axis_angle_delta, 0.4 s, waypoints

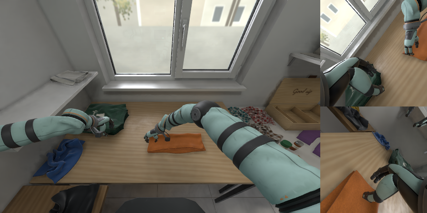R 468 58 897, 0 0 -100, 1 100 0, 37, tips 13 15 104, 18 64 105, 3 64 105. L 416 264 1081, 0 0 -100, -98 20 0, 36, tips 13 -15 104, 17 -64 105, 3 -63 105. Base. Head 0 40. Camera 85 2 1533, 75 0 -66, 0 -100 0

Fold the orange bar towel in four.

right position: 0.1 0.3 -2.8; rotation: -0.71 0.62 0.33 0.2; gripper: 3.7; thumb: 0.0 -0.1 0.0; middle: 0.0 0.0 0.0
left position: 0.0 0.1 0.0; rotation: -0.96 0.25 0.15 0.1; gripper: 3.6; thumb: 0.0 0.0 0.0; middle: 0.0 0.0 0.0
base: 0.0 0.0 0.0
